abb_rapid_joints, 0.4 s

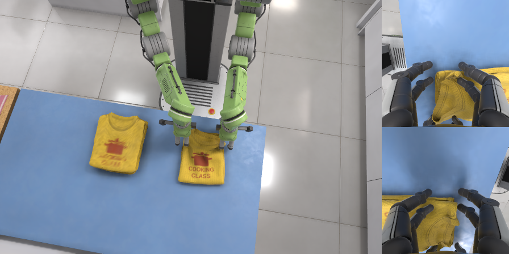R joints -28 -5 58 54 45 -129 -110, 484 14 827, 5 1 -100, -100 -7 -5, 50, tips 18 -33 147, 18 33 147, -18 33 147, -18 -33 147. L joints -1 -23 67 64 49 -133 -126, 473 192 828, 5 0 -100, 100 7 5, 50, tips 18 33 147, 18 -33 147, -18 -33 147, -18 33 146. Torso joints 686. Base. Camera 810 105 2000, -30 -5 -95, -15 99 -1
T_ROB_R: MoveAbsJ [-28.3,-5.4,57.7,53.5,45.4,-129.4,-109.6], vmax, fine, tool0;
T_ROB_R: g_MoveTo 50.1;
T_ROB_R: Set_thumb [18.4,-33.2,146.6];
T_ROB_R: Set_index [18.4,32.9,146.6];
T_ROB_R: Set_middle [-18.4,33.1,146.5];
T_ROB_R: Set_ring [-18.4,-33.3,146.5];
T_ROB_L: MoveAbsJ [-0.9,-22.9,66.8,63.8,48.7,-132.6,-126.1], vmax, fine, tool0;
T_ROB_L: g_MoveTo 49.6;
T_ROB_L: Set_thumb [18.5,32.7,146.6];
T_ROB_L: Set_index [18.4,-32.9,146.5];
T_ROB_L: Set_middle [-18.4,-32.9,146.6];
T_ROB_L: Set_ring [-18.4,33.0,146.4];
Set_torso [686.3];
Set_base [0.0,0.0,0.0];

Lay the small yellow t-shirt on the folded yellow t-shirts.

T_ROB_R: MoveAbsJ [-28.4,-4.9,56.7,53.4,44.7,-128.3,-110.3], vmax, fine, tool0;
T_ROB_R: g_MoveTo 49.8;
T_ROB_R: Set_thumb [18.4,-33.3,146.5];
T_ROB_R: Set_index [18.4,33.0,146.5];
T_ROB_R: Set_middle [-18.4,33.5,146.4];
T_ROB_R: Set_ring [-18.4,-33.2,146.5];
T_ROB_L: MoveAbsJ [-0.9,-22.5,65.7,63.9,47.9,-131.4,-126.9], vmax, fine, tool0;
T_ROB_L: g_MoveTo 49.7;
T_ROB_L: Set_thumb [18.4,32.5,146.5];
T_ROB_L: Set_index [18.4,-33.1,146.5];
T_ROB_L: Set_middle [-18.4,-32.8,146.6];
T_ROB_L: Set_ring [-18.4,33.4,146.3];
Set_base [-0.1,0.0,0.0];
